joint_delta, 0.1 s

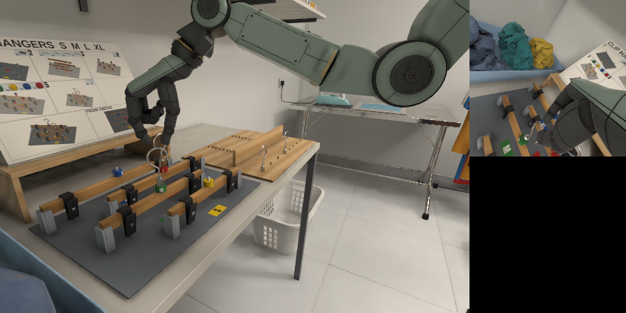R joints -22 25 88 10 -77 -16, 659 292 192, 1 -1 -100, 77 63 0, 7, tips 20 38 149, 21 74 150, 8 53 89, -13 48 80. Torso joints 744. Base. Camera 219 607 346, 56 -75 -36, -80 -60 2

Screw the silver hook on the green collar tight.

R534533444621465309499t500501499i500501500m500500499r500500500 B500500500
